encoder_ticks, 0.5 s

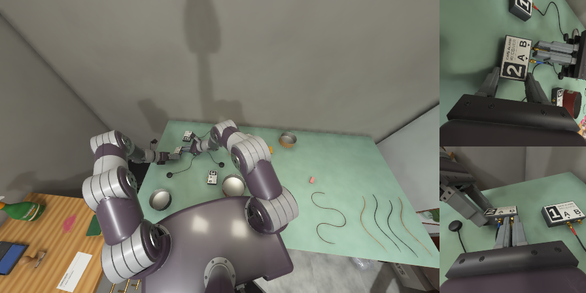R joints -11 63 39 57 118 48 18, 569 61 57, 42 75 -51, 89 -46 6, 8. L joints 12 65 19 76 77 43 77, 532 138 39, 23 -63 -74, -43 -75 50, 54. Torso joints 879. Base. Camera 13 -17 845, 54 -15 -83, -26 -97 0
1920,2761,2491,2700,3386,2590,2251,8,2184,2790,2269,2914,2921,2534,2927,54,879,0,0,2048

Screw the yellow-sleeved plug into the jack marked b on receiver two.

1916,2765,2497,2681,3383,2584,2186,0,2184,2790,2269,2914,2921,2536,2925,44,879,0,0,2048
